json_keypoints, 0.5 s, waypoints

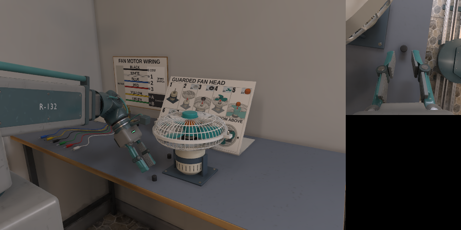R 530 54 51, 10 -57 -82, -99 -17 0, 30. Base. Camera 0 -428 412, 79 56 -27, 57 -82 -2
{"arm": {"points": [517.7, 122.1, 148.6, 554.6, 58.2, 50.7, 505.4, 49.7, 50.4]}, "base": [0.0, 0.0, 0.000]}

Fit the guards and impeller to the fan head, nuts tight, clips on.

{"arm": {"points": [520.8, 101.7, 120.4, 557.1, 38.7, 21.8, 507.8, 30.2, 21.8]}}
